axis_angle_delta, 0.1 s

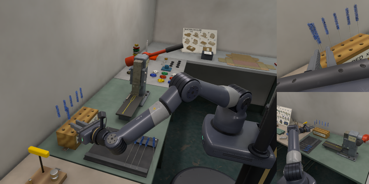R 735 350 128, 94 -34 -8, -34 -94 -4, 18. Base. Camera 330 963 660, 20 -87 -46, -96 -26 6

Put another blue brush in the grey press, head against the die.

position: -2.3 -0.3 -0.3; rotation: 0.68 0.51 -0.53 8.3
base: 0.0 0.0 0.0
